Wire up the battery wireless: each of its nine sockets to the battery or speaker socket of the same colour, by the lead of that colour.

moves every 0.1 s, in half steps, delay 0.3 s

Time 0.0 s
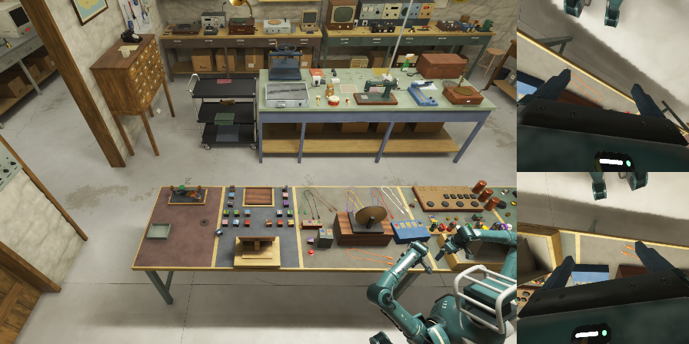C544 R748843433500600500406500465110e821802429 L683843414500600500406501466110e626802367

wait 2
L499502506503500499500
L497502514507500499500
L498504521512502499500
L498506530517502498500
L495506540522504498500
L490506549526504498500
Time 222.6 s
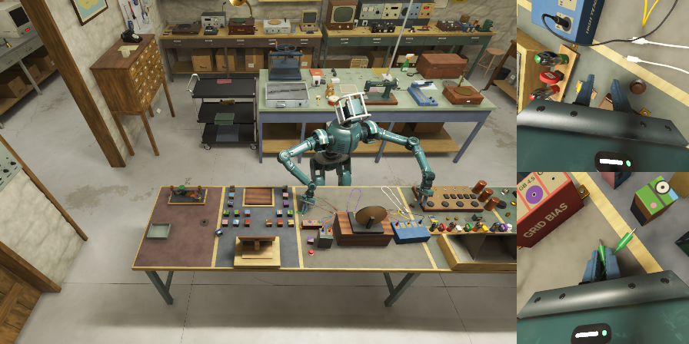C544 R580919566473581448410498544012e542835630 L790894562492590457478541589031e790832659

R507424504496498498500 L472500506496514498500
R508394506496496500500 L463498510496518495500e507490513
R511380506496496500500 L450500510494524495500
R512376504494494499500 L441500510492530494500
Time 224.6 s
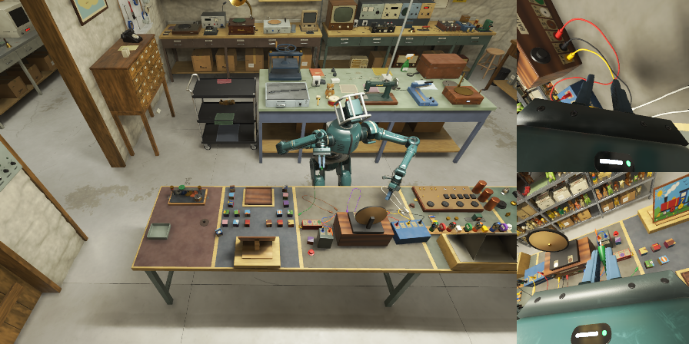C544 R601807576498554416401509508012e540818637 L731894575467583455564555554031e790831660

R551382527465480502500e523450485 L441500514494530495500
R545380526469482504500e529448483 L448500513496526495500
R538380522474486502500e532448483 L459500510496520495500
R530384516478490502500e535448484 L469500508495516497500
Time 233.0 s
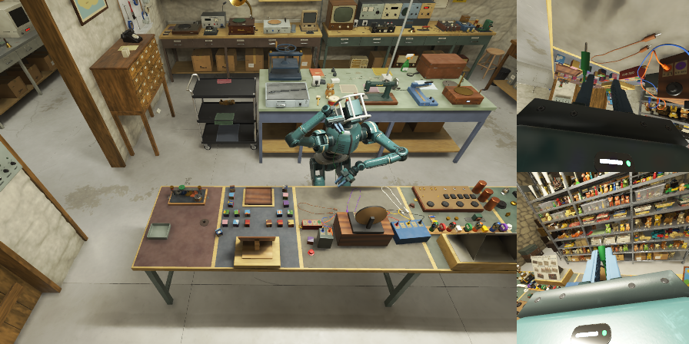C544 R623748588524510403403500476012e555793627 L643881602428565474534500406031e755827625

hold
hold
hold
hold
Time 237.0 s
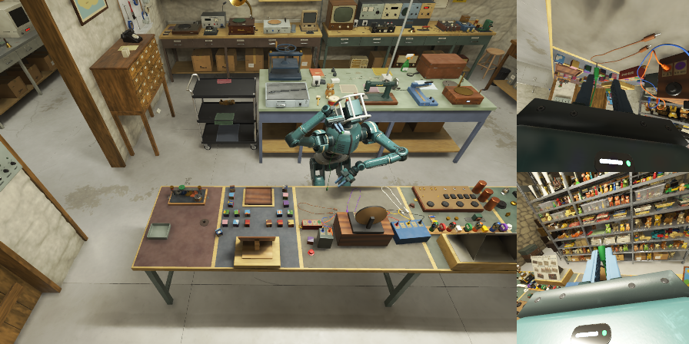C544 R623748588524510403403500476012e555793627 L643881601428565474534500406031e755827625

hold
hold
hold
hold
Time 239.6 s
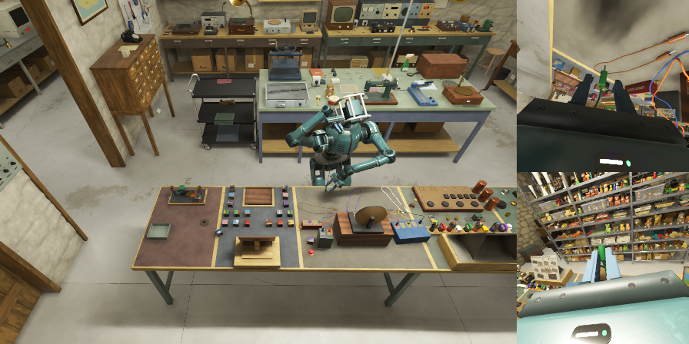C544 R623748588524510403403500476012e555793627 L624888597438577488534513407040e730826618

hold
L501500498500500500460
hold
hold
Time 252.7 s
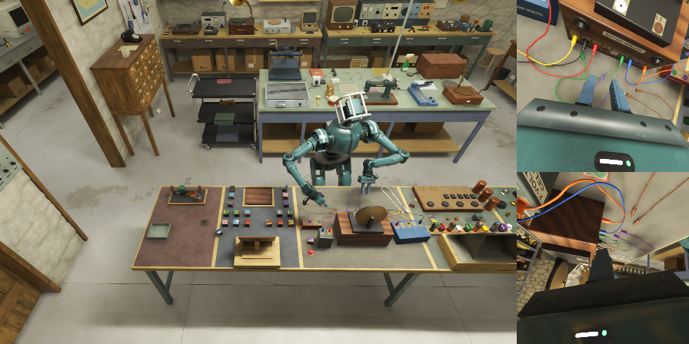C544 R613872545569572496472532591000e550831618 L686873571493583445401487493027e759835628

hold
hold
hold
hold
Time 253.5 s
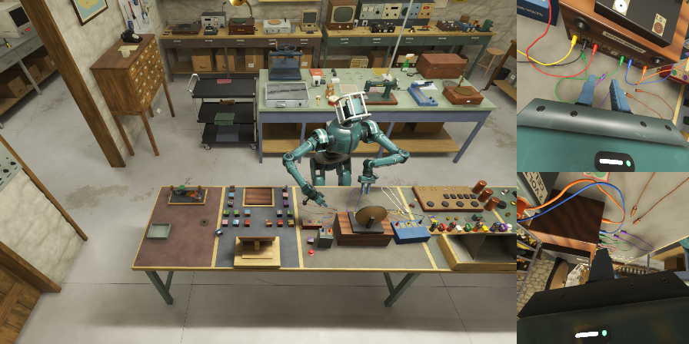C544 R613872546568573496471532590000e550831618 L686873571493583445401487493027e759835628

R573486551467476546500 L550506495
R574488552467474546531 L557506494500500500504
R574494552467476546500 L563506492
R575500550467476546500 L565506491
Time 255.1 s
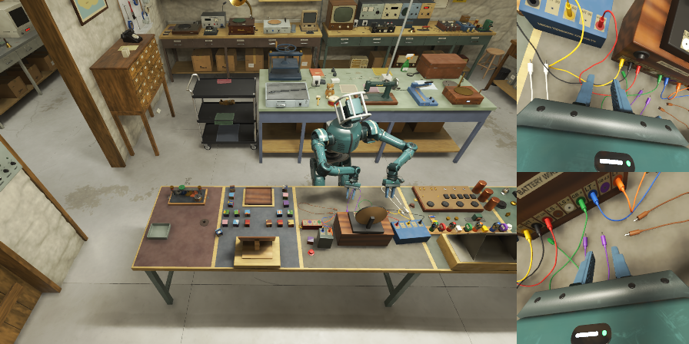C544 R667900581484577439404500526031e608829590 L729877565493583445401487493031e784837650

R499510497
R500502500500500500500 L502500501
R500500500
hold
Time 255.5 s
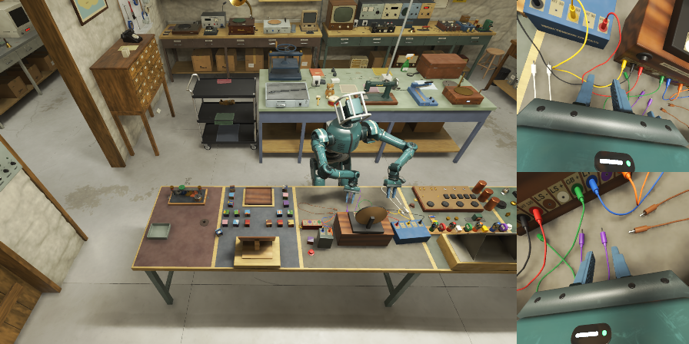C544 R667908579483577438403500525031e611835591 L731877565493583445401487493031e784837651

R499502497 Le502510501
R494512486
R490522472
R487534460
R485542456500498500500
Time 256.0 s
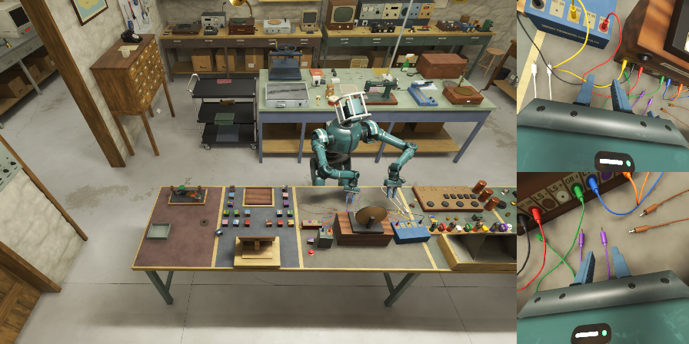C544 R667909579483577438403500525031e611835591 L731878565493583445401487493031e785838651

R487536464
R493526478
R497518489
R499510497
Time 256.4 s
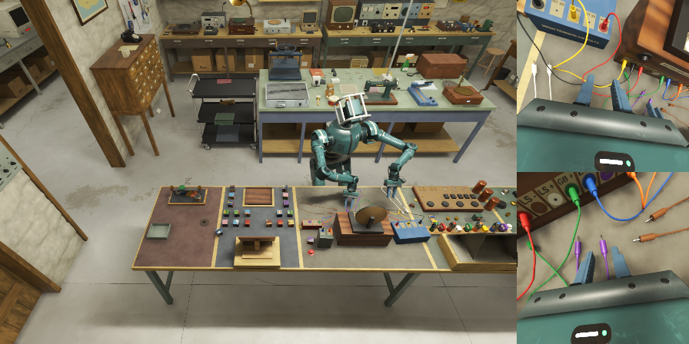C544 R664916571484577438403499525031e608839591 L731877565493583445401487493031e785838651

R500504500
hold
R501502503500500500469
hold
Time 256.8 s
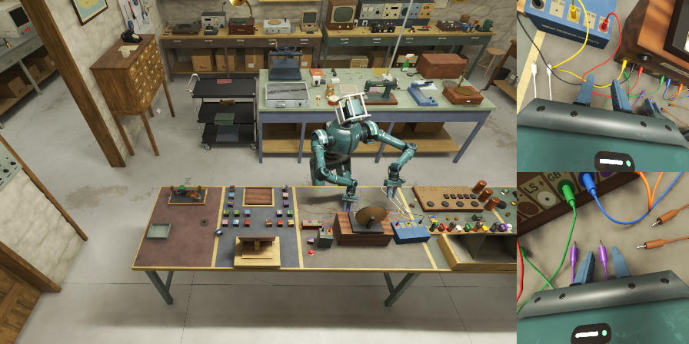C544 R663920568484577438403500525031e607841591 L731877565493583445401487493031e785838651

hold
hold
R498502499
hold
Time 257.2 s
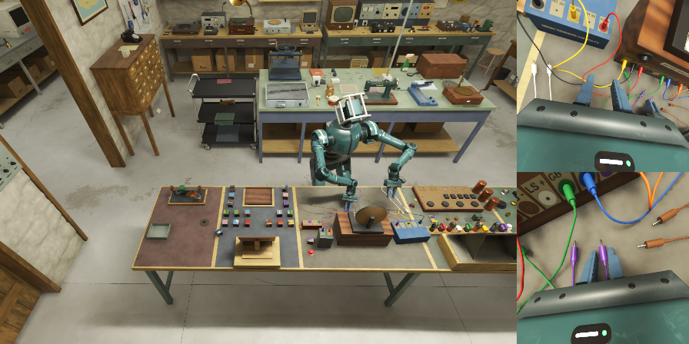C544 R663920568484576437403500525014e607841591 L731877565493583445401487493031e785838651

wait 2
R499484502 L480508503498506499500
R499460506503500499500 L458518507496514498500
R494432515506492497500e468450497 L433532512496522495500
R487414525514480494500e436432501 L414542518494526495500
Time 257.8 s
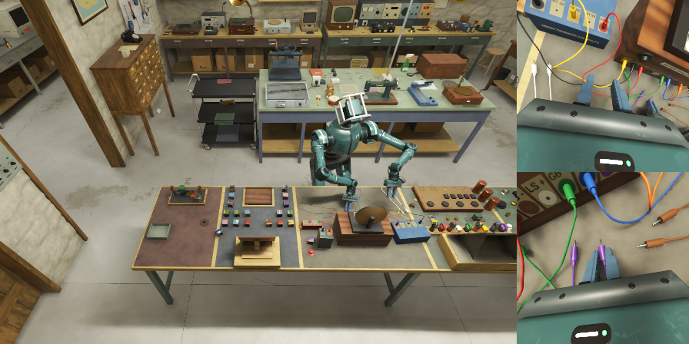C544 R663920568484576437403500524011e608841591 L731877565493583445401487493031e785838651

R475406535521470490500e403428513 L398548523494528495500
R469406542523462485500e383430529 L393548523493528496500
R468406544524460483500e373440545 L392548521491528495500
R470410545522460484500e381456555 L391550522490530493500
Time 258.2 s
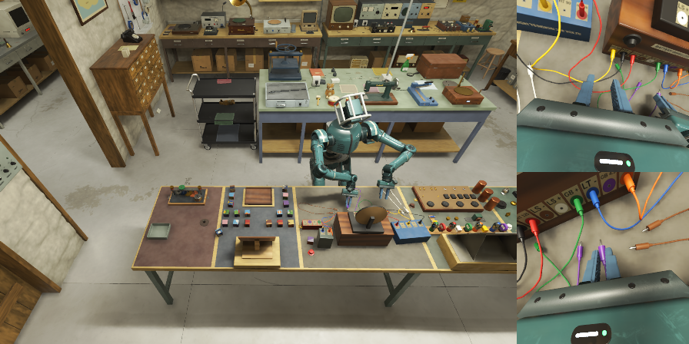C544 R662906571491580441402501517011e600831591 L717884568487581443401490508031e781842648

R474428536516466486500e404474554 L398550519489530494500
R483446525513474489500e434482545 L409550514489528494500
R490468515508484493500e460492529 L443552502493518496500
R495482509505492496500 L473550491
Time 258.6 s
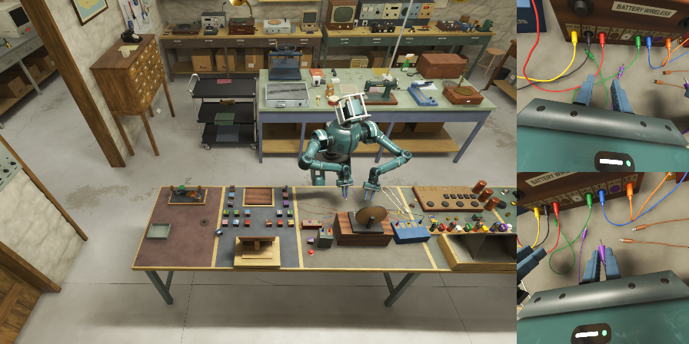C544 R655886581515588456401512489011e574818600 L694895572478578442405496530031e772849640

R498492504 L492536489
R500498500500498500500 L499520493
L500508496
hold
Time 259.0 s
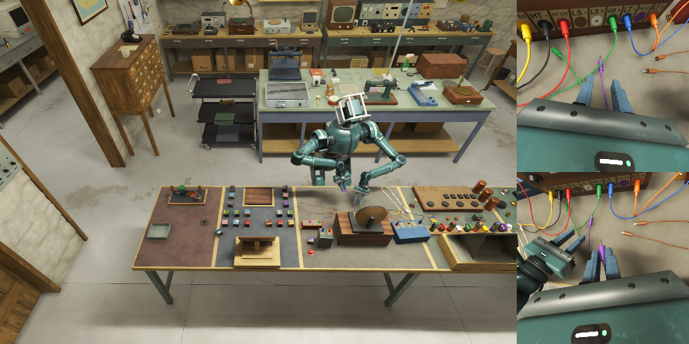C544 R652878585526590465405519477011e564816607 L680906573473576441410500543031e763856636

hold
hold
L499504497500494500500
L497510496500488500497
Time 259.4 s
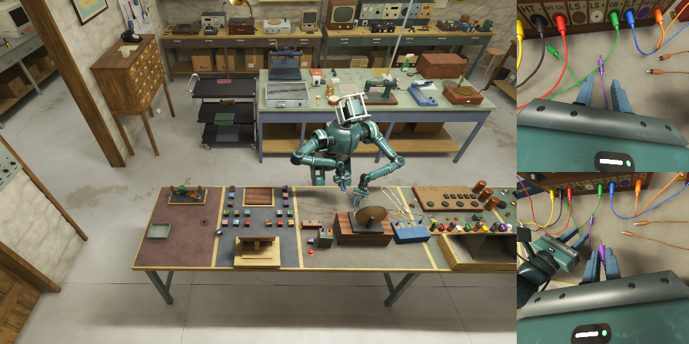C544 R652878585527590465405519476011e563816607 L680909572472576441410500543031e762858636

L496520495500482500500
L495526493500478500500
L491530491500476500500
L493530492500476500500
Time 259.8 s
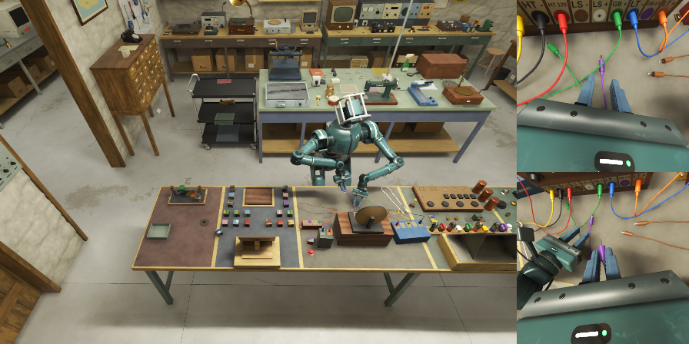C544 R652878585527590465405519476011e563816607 L679910571476576440407500537028e761859636

L496530491500484500500e473516495
L497526492500492500500e484508496
L497518496
L500512500
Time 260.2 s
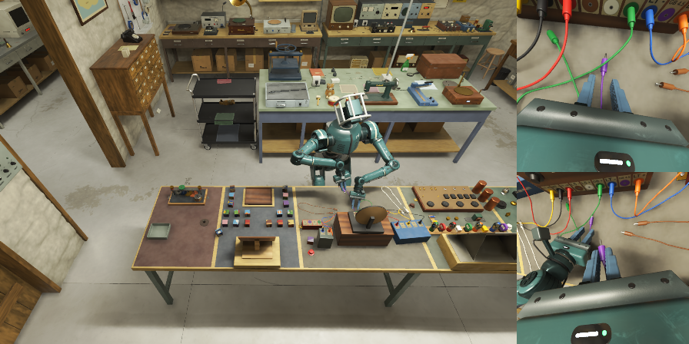C544 R652878585527590465405519476011e563816607 L678917570486576437402500521028e754865635

hold
hold
L500510500502500501472
hold
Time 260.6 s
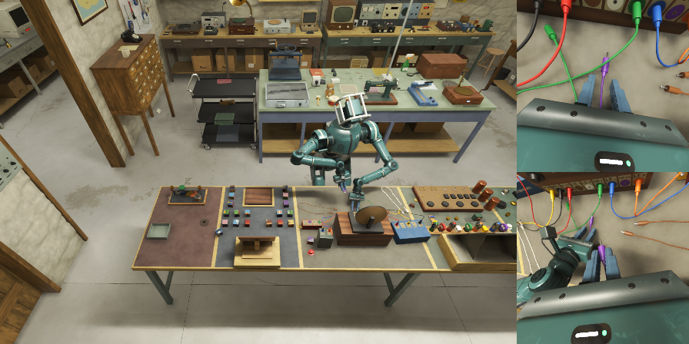C544 R652877585527590465405519476011e563816607 L677919569488576436402500519028e752867634

hold
hold
hold
hold
L495506504
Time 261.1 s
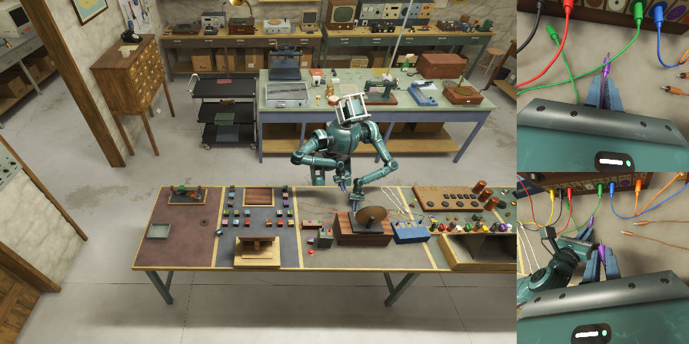C544 R652877585527590465405519476011e563816607 L678919569488576436402500518006e752867634

L495502513
L491500529
L491498547
L490498554
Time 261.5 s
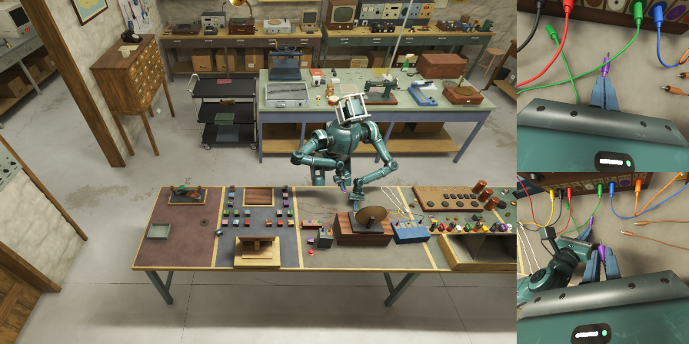C544 R652878585527590465405519476011e563816607 L678919569488576436402500518001e752867634

L489500551
L492500541
L496500525
L498502512500500500525
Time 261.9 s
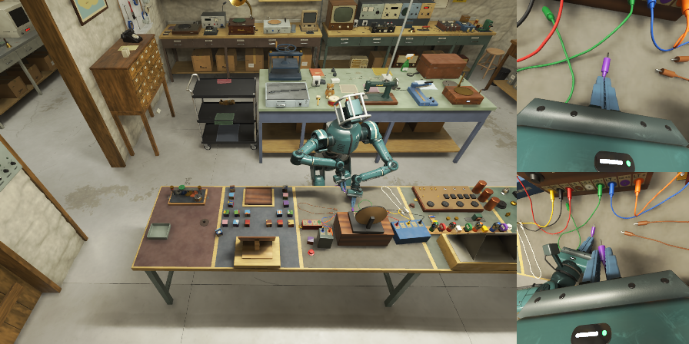C544 R652878585527590465405519476011e563816607 L676919579488576436402500519001e753869636

hold
hold
hold
hold
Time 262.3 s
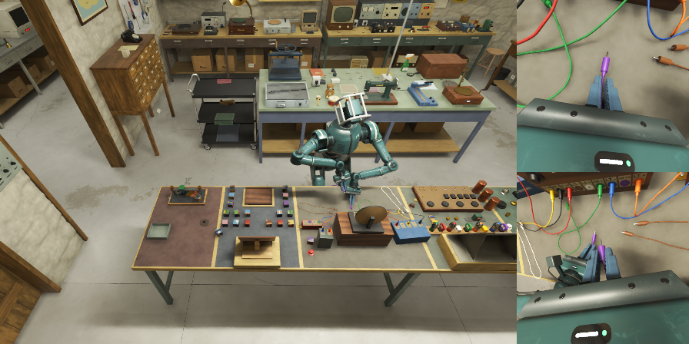C544 R652878585527590465405519476011e563816607 L675919584488576436402499519013e754871638

hold
L501488503500500500505
L503470508e506482492
L502460513
L502462513
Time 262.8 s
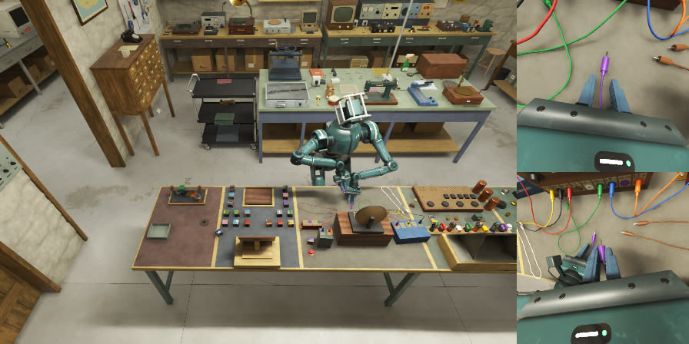C544 R652878585527590465405519476011e563816607 L675919584488576436402499519026e754871638

L502470510
L500482504
L499490502
hold
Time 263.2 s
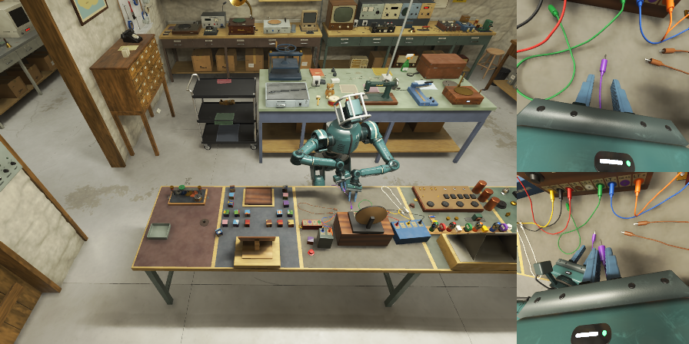C544 R652878585527590465405519476011e563816607 L675912586488576436402499519031e756867637

hold
hold
L498512486
L495524470
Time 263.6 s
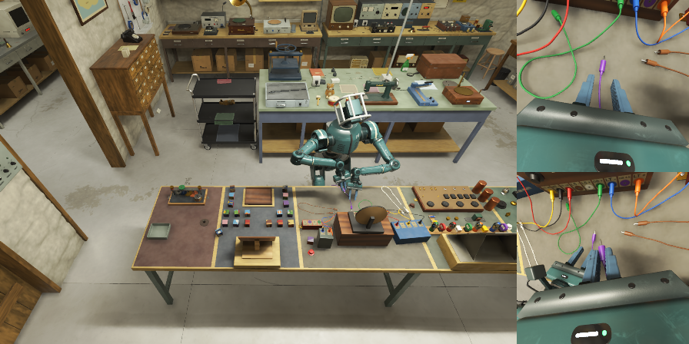C544 R652878585527590465405519476011e563816607 L675909587488576436402499519031e756866636

L494532459
L492536455
L493534465
L495526479
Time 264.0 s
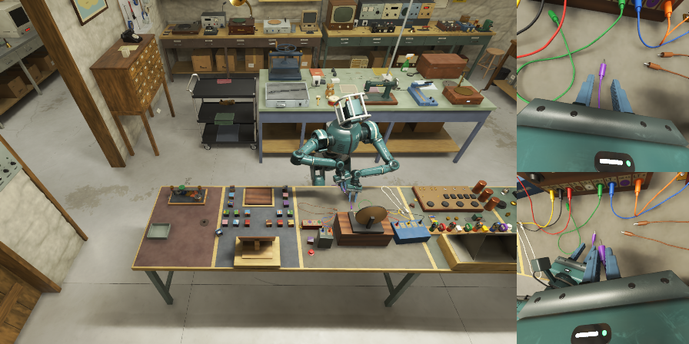C544 R652878585527590465405519476011e563816607 L675913583488576436402499519031e755867636

L498516490
L499510497
hold
hold
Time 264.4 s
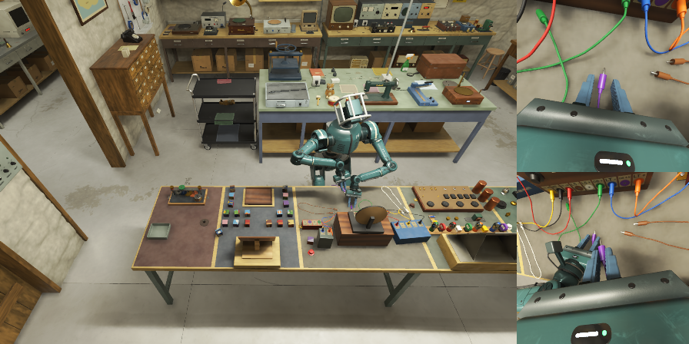C544 R652878585527590465405519476011e563816607 L673919576488576437402500518031e751869635

L500506500501500498469
hold
hold
hold
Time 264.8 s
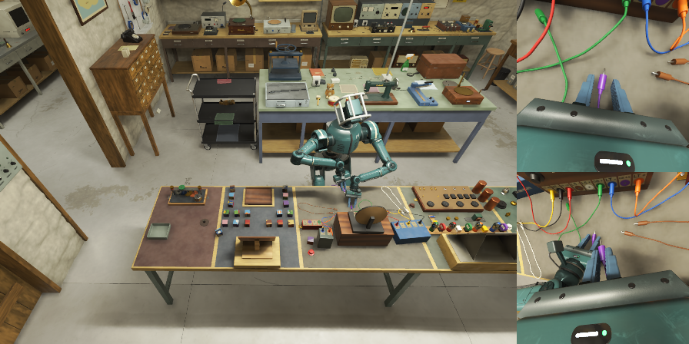C544 R652878585527590465405519476011e563816607 L673919576488576436402500518031e751869635

hold
hold
hold
hold
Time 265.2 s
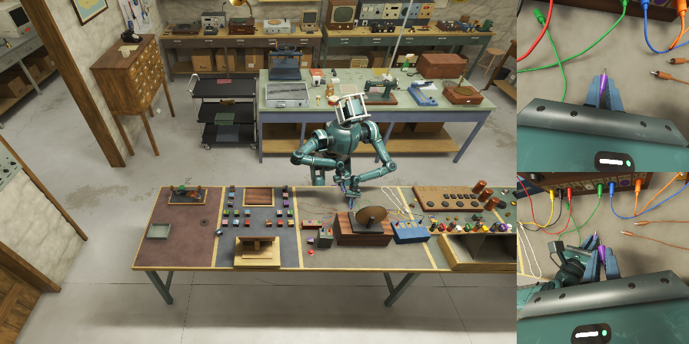C544 R652878585527590465405519476011e563816607 L673920576488576436402500519012e750869635

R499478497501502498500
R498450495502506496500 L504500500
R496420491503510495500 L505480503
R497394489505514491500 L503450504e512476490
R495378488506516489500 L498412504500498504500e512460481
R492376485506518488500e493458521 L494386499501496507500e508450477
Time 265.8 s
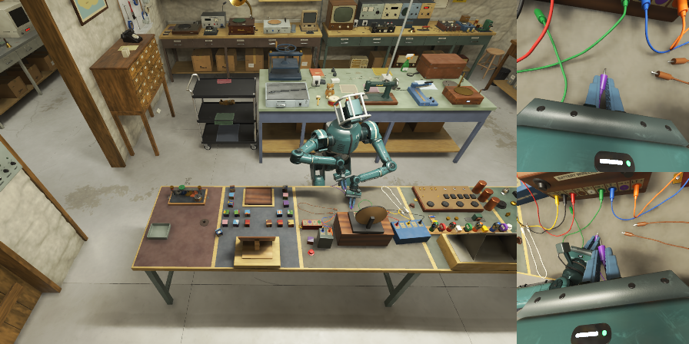C544 R652870584527590465404521479011e562815608 L673919576488576436402500519011e750869635

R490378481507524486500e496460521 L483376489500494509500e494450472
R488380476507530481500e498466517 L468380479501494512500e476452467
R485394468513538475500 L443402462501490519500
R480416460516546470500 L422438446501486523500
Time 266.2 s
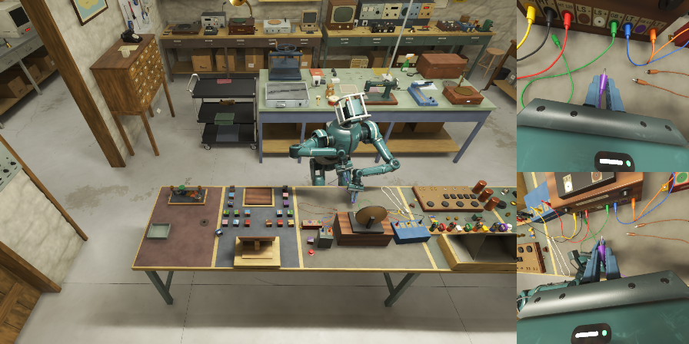C544 R650844581531589465405530493011e560806613 L673899576486576436401496517013e753862632

R477454454519548467500 L417506443501486525500
R475486453520550465500 L426566448501486525500
R477504457522548466500 L450606463501490521500
R478508459521546468500 L472618476500494513500
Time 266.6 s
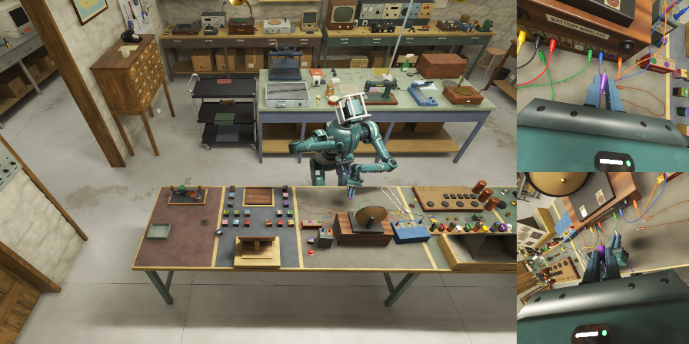C544 R646823574537585464416547525011e559801616 L659881567481574436402482508011e742854625

R484508467518538473500 L484594469500496509500
R488508476513526480500 L490562459
R493508487508516488500 L493534465
R497504494505508494500 L497518480
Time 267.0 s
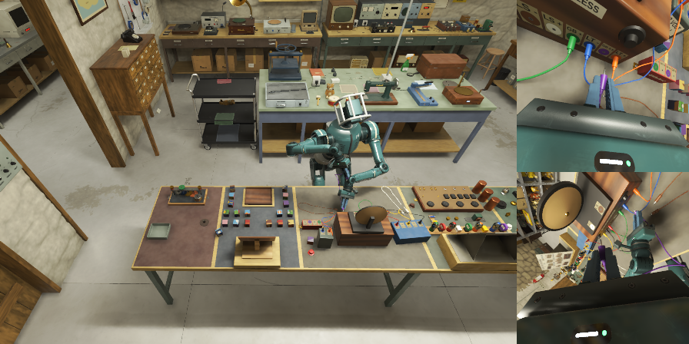C544 R641823565545581463445558560011e555806618 L649903559476572435405469501011e731865627

R499500497502504496500 L500508491
R498500499
L500502500
hold
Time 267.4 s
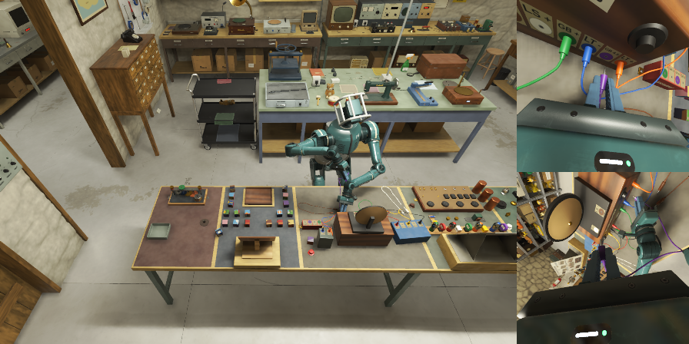C544 R640824562548579463456558568011e554808619 L648909552475572435405468500011e725867627

hold
hold
hold
L500502491
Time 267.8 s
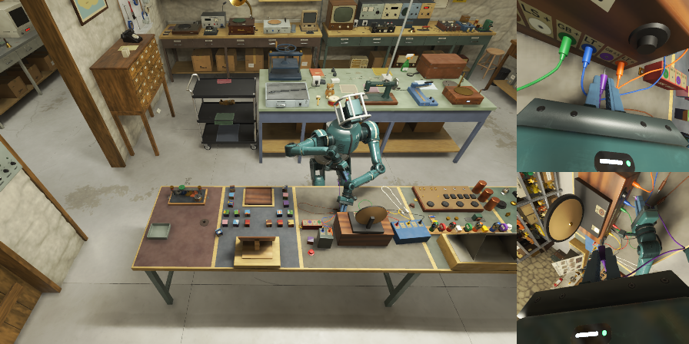C544 R640824562548579462457559569011e553808619 L648909552475572435405468501011e725867628

L502502483500502500500
L501500480
L501500480500502500500
L501500480
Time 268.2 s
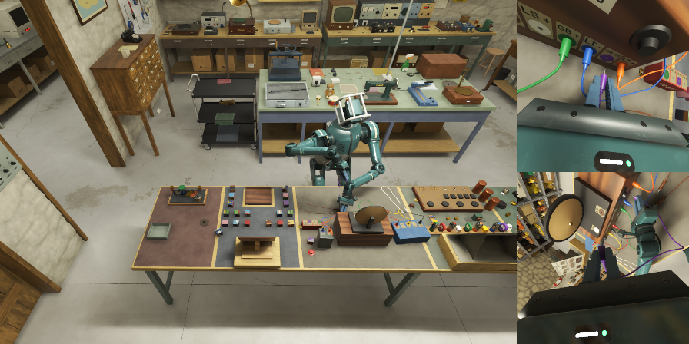C544 R640824562548579462457559569011e553808619 L648910551475572435405468501011e725867627

L500500482
L499500481
L499500481
L500500478
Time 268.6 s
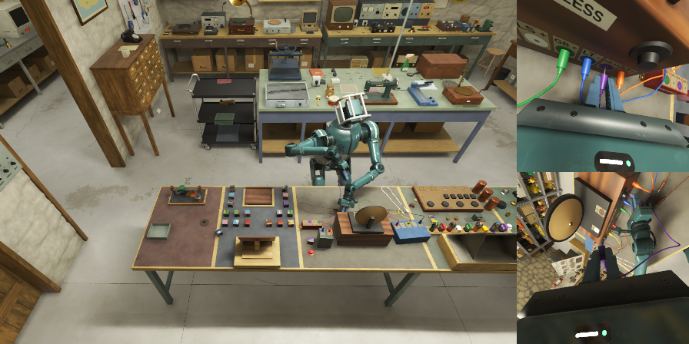C544 R640824562548579462457559569011e553808619 L648910547474572436405468502011e723866627

L500500473
L500500469497500501500
L501500467
L501500471
